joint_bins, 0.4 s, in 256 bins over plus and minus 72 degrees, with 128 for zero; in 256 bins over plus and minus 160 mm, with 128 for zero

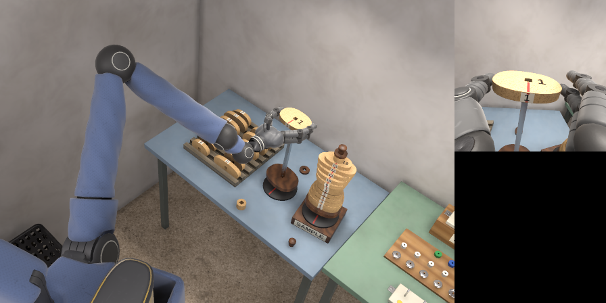R joints -19 132 -129 121 5 -62 -56, -383 -975 406, -53 -85 1, -85 52 10, 131, tips 0 -79 176, 15 81 178, -15 68 179. Torso joints 475. Base. Camera -445 397 1645, 15 -67 -73, -96 -29 7

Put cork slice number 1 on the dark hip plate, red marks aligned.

133 126 131 128 116 124 134 194 128 128 128 128 128 128 128 128 128 128 128 128 128
